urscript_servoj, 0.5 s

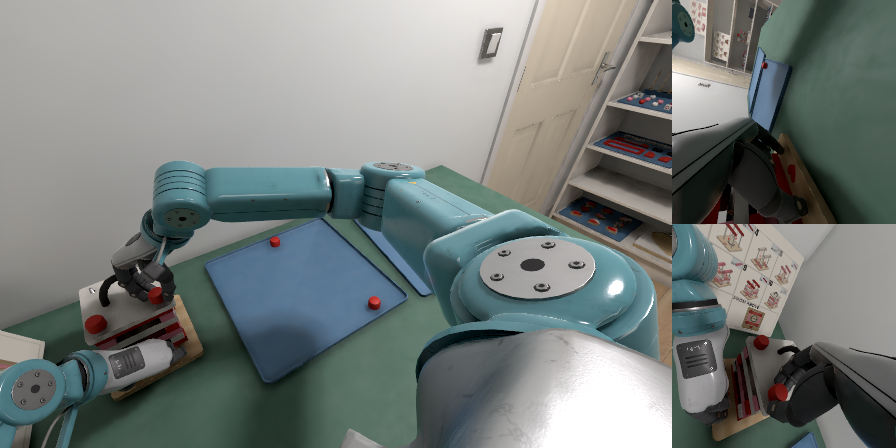R joints 71 52 -63 106 55 -68 34, 556 -227 146, 0 -1 -100, 96 30 0, 22, tips 14 28 124, 24 66 125, 6 65 125. L joints 71 -6 -84 51 91 -38 -82, 540 -167 23, 46 -22 -86, 40 92 -2, 46, tips 10 -5 124, 13 -88 125, 6 -43 73. Torso joints 290. Base. Head -59 37. Camera 118 -74 559, 41 -68 -60, -86 -52 0
servoj([1.2362, 0.8990, -1.1029, 1.8447, 0.9591, -1.1894, 0.5959]) # right
rq_move(196) # right
set_thumb([0.014, 0.028, 0.124]) # right
set_index([0.024, 0.066, 0.125]) # right
set_middle([0.006, 0.065, 0.125]) # right
servoj([1.2469, -0.1029, -1.4699, 0.8846, 1.5940, -0.6596, -1.4231]) # left
rq_move(134) # left
set_thumb([0.010, -0.005, 0.124]) # left
set_index([0.013, -0.088, 0.125]) # left
set_middle([0.006, -0.043, 0.073]) # left
set_torso([0.290])
set_base([0.000, 0.000, 0.0000])
set_head([-1.0283, 0.6490])

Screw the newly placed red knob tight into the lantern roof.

servoj([1.3160, 0.7832, -1.0766, 1.3536, 1.7309, -1.2701, -0.8551]) # right
rq_move(183) # right
set_thumb([0.015, 0.025, 0.124]) # right
set_index([0.024, 0.068, 0.125]) # right
set_middle([0.006, 0.069, 0.125]) # right
servoj([1.2356, -0.1147, -1.4696, 0.8511, 1.6032, -0.6692, -1.4478]) # left
set_thumb([0.016, -0.005, 0.124]) # left
set_index([0.015, -0.087, 0.126]) # left
set_middle([0.006, -0.043, 0.072]) # left
set_base([0.000, 0.000, 0.0001])
set_head([-1.0255, 0.6486])
